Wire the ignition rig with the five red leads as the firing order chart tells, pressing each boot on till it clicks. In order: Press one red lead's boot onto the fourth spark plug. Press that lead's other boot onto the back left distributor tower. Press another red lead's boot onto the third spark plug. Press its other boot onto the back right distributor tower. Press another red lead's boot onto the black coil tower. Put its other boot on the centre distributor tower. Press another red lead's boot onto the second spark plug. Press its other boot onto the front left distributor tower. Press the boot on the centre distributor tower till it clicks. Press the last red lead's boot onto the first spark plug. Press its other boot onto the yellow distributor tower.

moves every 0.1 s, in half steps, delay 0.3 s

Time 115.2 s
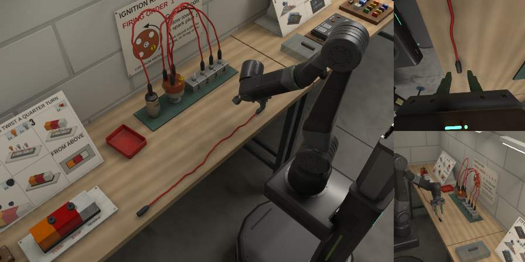C551 R553769503524593527431497572038e589652442

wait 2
R500500500
hold
R498500499
hold
R500500500
hold
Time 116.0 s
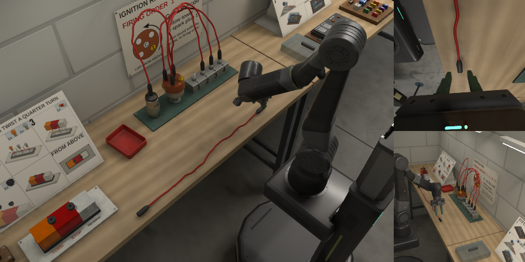C551 R553769503526593527429500570038e588653442

R502508501
R503524502
R505536507
R507540508
R508536509
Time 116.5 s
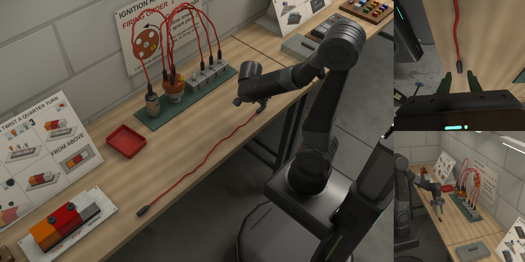C551 R553770503526593527428499570038e587653443

R508528506
R505518504
hold
hold
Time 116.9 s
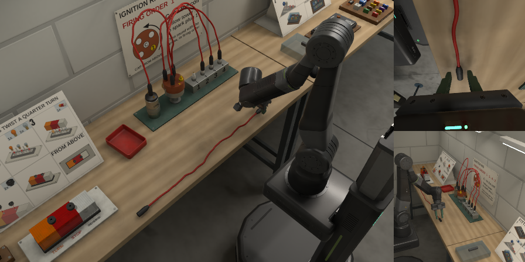C551 R555778505526593527429500570038e581654447

R502500501500500500462
hold
hold
hold
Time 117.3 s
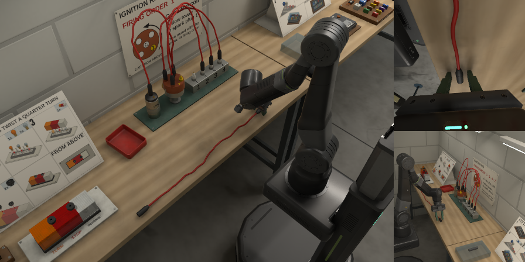C551 R555780506526593527429500570038e579654449

hold
hold
hold
hold
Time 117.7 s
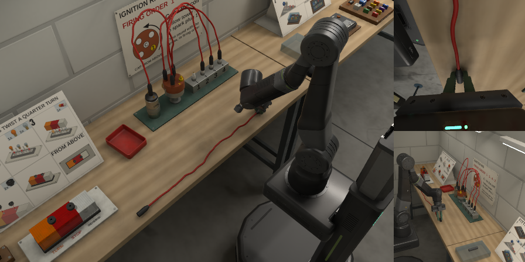C551 R555781506526593527429500570016e578654449

R497486498499502502500
R493474499497504508500
R483474505493508518500
R474480510492514527500
R464482513492516529500
R459480516491516531500
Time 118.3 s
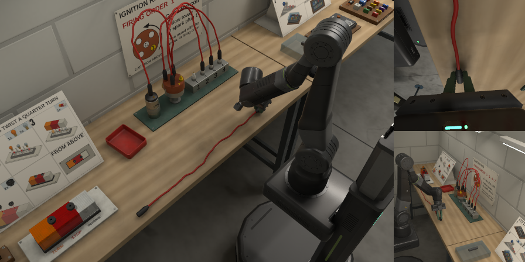C551 R554778506524594525430499571016e581653447

R455478518489516533500
R452476518489516533500
R448476520489516533500
R447474522489516533500
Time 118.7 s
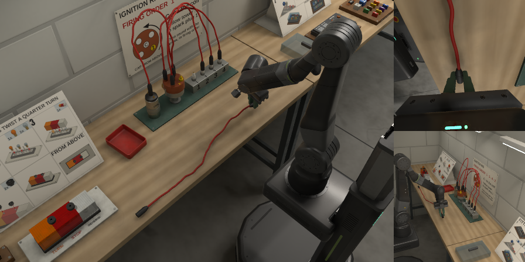C551 R547774508505598517440490579016e586653446

R444474522489516533500
R441472522489516533500
R439472525489516533500
R438472527489516533500
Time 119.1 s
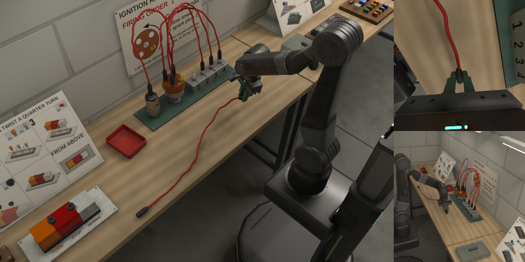C551 R536768513482598509453483587016e586653447

R434470529491516534500
R435470530491516534500
R437472531492516532500
R437472534489518533500
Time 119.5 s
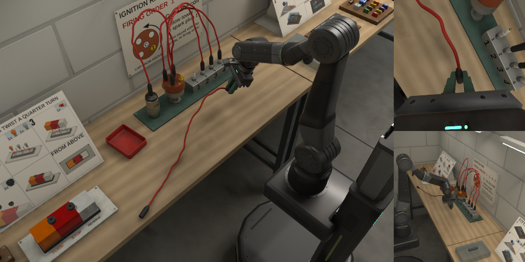C551 R522762519460591505469481593016e584654451

R440474534489516533500
R446478536491516534500
R450480537491516534500
R456482536491516534500
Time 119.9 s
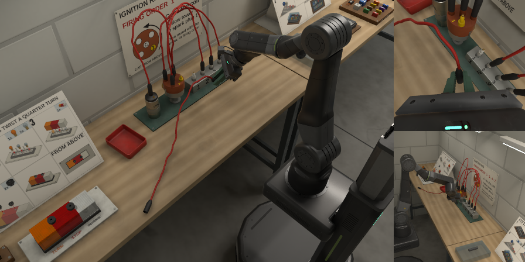C551 R507756526439579506486483598016e580655456

R461486533491516534500
R467488532492516532500
R473492527492516529500
R478494521492514529500
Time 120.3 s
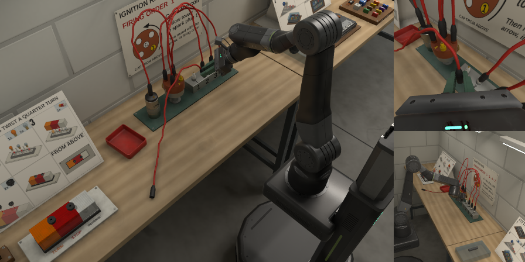C551 R495752534422562509502488599016e577657464

R487498513494512523500
R495500506496508515500
hold
R500498497500500503500
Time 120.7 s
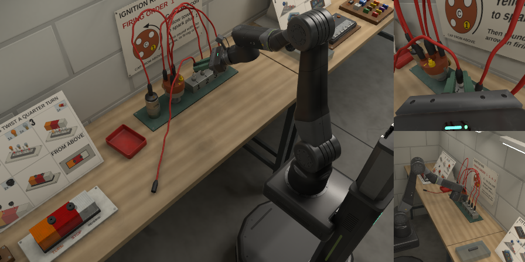C551 R489750541411543516516497599016e575659471

R501498498
hold
hold
hold
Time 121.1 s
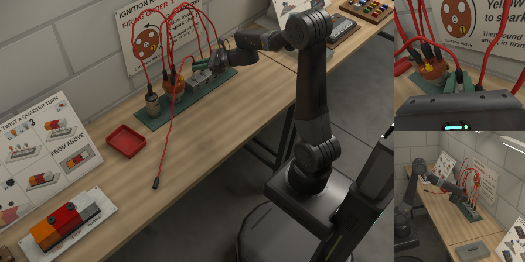C551 R488750542409537518519500598016e574660474

hold
R501496496
hold
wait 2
R501506498
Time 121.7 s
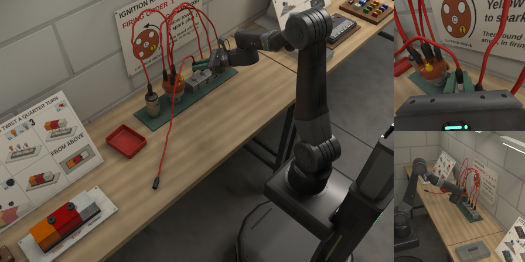C551 R488750541409537518519500598016e574660474

R498512499
R498516499
R500522497
R501528498
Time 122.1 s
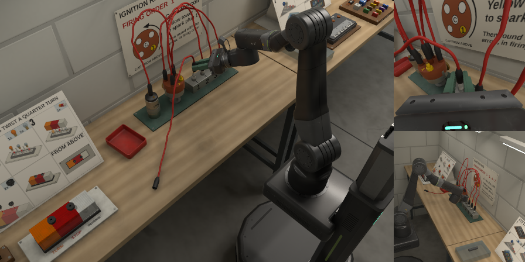C551 R488751541409537518519500598016e574660474

R501532498
R505538497498500499500
R504548498
R502546497
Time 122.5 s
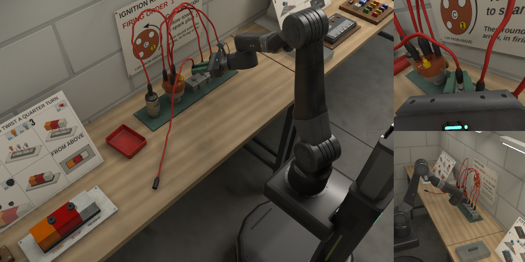C551 R487755542409536518519499598016e572662477

R502538497
R502524497
R502510497
R502502497
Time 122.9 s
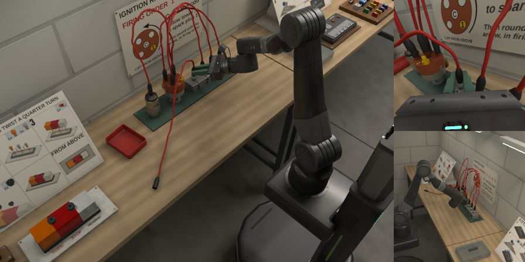C551 R487757542407532519519499598016e571664481

R505494497
R505492497
hold
hold
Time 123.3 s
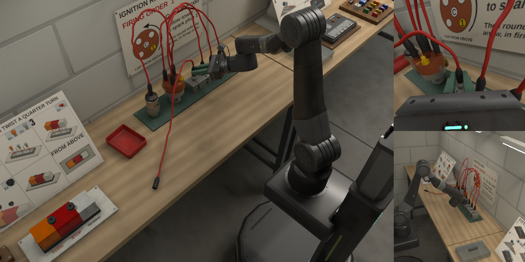C551 R487757542408535518520500598016e572663479

R505492497500500500510
R505492497500500500508
hold
hold
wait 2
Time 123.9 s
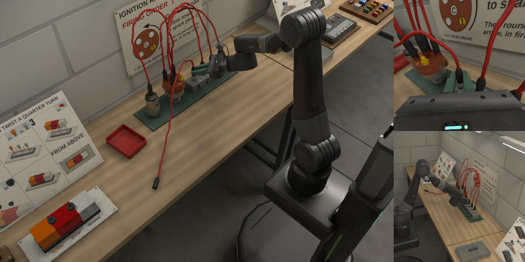C551 R487757542409537518520500598016e572663478

R510496497
R529486492
R539482480494504495500
R534488463483508489500
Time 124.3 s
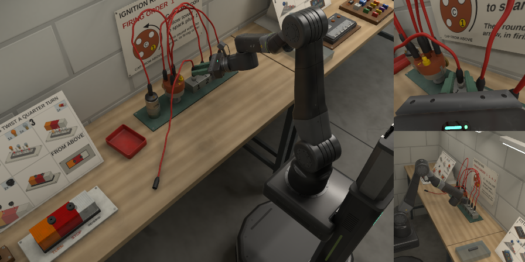C551 R488756541409537518520500598024e572662478

R530496450477512484514
R526498444474514482500
R523498442474516482500
R519502441474516482500
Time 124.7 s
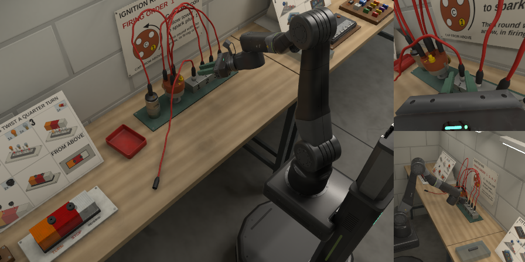C551 R495754537411542518523505597024e577659470

R513504439472516483500
R509504438472516483500
R504506437472518483500
R500508436472518483500
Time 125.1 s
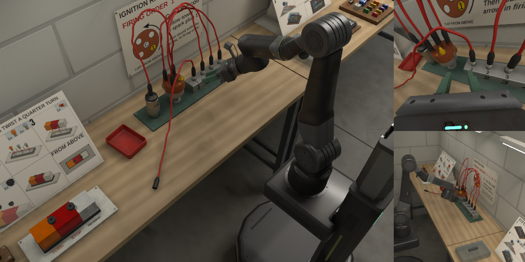C551 R500754525420557518535520591038e582654456

R494508434472518483500
R488510432472520483500
R482510429474520484500
R476514427474520484500
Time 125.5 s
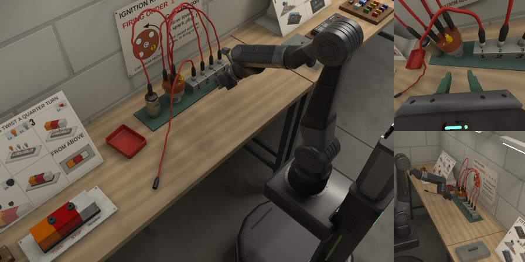C551 R501755512429569515548531582038e586653446

R469514427474520484500
R464514426474522484500
R459514424474522484500
R454516423474522484500
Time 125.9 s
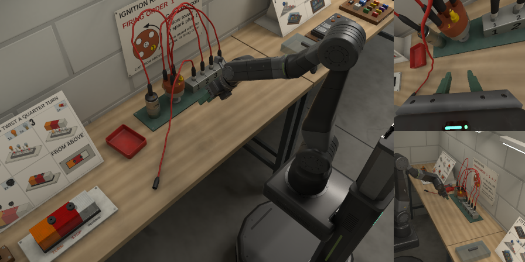C551 R498757497441580510564539567038e587653442

R450516422474522484500
R447514419475522483500
R447514419475522483500
R445514418477520484500
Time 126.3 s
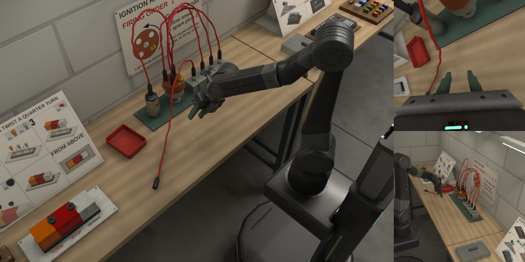C551 R488761478454589502580541544038e581653442

R447512419477520484500
R448510420477522481500
R451508423477522481500
R454506423477520481500
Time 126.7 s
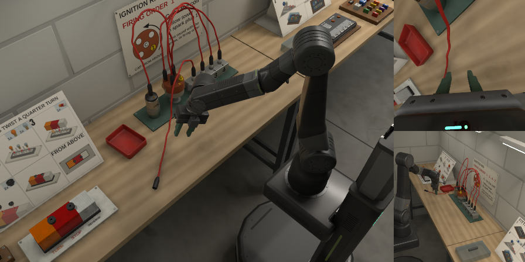C551 R477764462464593493590536526038e568656441

R460506425478520480500
R465506429479520481500
R471504436479518481500
R481504447479516481500
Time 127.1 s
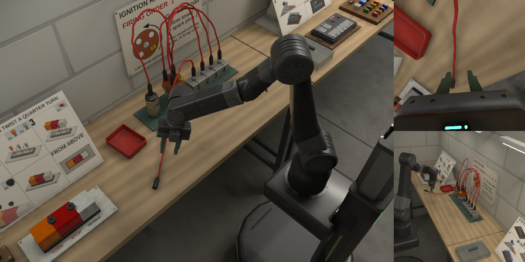C551 R465766442478596481597523502038e555660438

R487506462484514485500
R495504478487510490500
R500502490492506494500
hold
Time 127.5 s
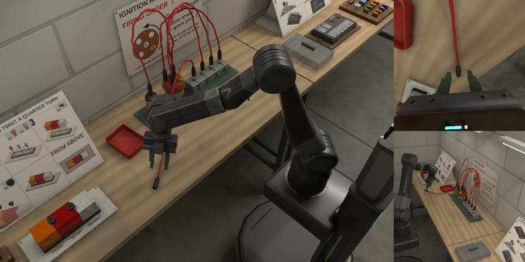C551 R458768427489594469599506486038e544665435

hold
hold
hold
hold
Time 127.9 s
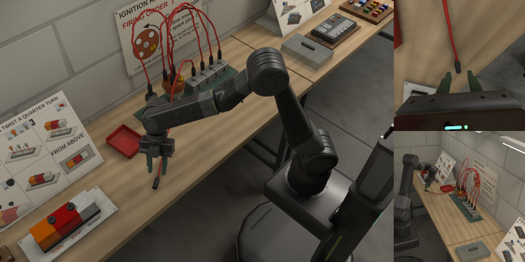C551 R457769424493593464598500481038e541667435

R503500502
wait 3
R501514496
R497528490
R496536486
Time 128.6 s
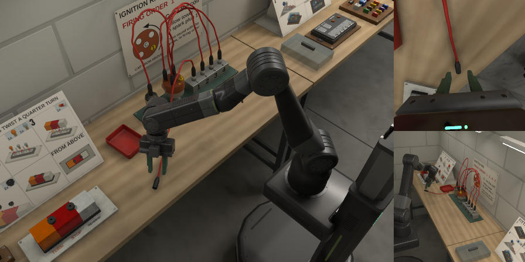C551 R457769425493593464598500481038e541667435

R496538486
R500532487
R500522490
R501512496
